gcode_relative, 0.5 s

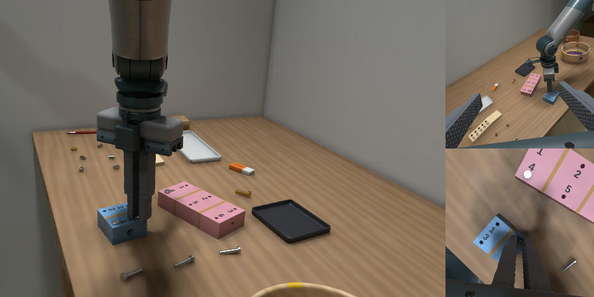R 552 -466 44, 0 0 -100, 0 -100 0, 11. L 602 -125 414, 20 -86 -47, -98 -19 -7, 128. Camera 11 -798 392, 89 32 -34, 36 -93 7

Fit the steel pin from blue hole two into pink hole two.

T1 G91 G1 X0.2 Y0.5 Z18.3 A-0.7 B-0.1 C0.0 S0.0
